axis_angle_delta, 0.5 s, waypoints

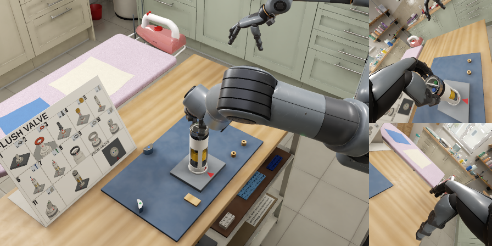R 557 -405 1094, 0 0 -100, 100 0 0, 96, tips 17 -13 122, 29 106 123, 6 107 125, -18 107 121. L 527 65 1062, 0 0 -100, -53 85 0, 53, tips 17 -12 124, 27 -81 125, 6 -81 125, -14 -43 57. Base. Camera 143 916 1940, 34 -65 -68, -89 -45 0

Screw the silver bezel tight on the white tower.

right position: 0.0 0.1 0.0
left position: -0.1 -0.1 -0.1; rotation: 0.02 0.01 1.00 22.1; gripper: 6.1; thumb: 0.0 0.5 0.0; index: 0.0 -0.5 0.0; middle: 0.0 -0.5 0.0; ring: 0.0 0.0 0.0
base: 0.0 0.0 0.0
